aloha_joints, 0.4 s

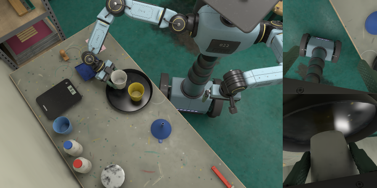R joints 48 105 -77 86 -21 74 -112, 278 -524 78, 27 74 -61, -94 34 1, 70. L joints 120 3 -92 73 -61 98 -109, 420 -40 303, 0 0 -100, 0 -100 0, 110. Torso joints 297. Camera 811 -337 1298, -36 -4 -93, -12 99 0
[2.091, 0.061, -1.610, 1.279, -1.069, 1.711, -1.898, 1.00, 0.831, 1.833, -1.352, 1.509, -0.374, 1.294, -1.958, 0.64, 0.297]

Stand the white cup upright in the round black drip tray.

[2.091, 0.060, -1.610, 1.278, -1.069, 1.711, -1.898, 1.00, 0.819, 1.805, -1.387, 1.493, -0.365, 1.266, -1.997, 0.62, 0.297]
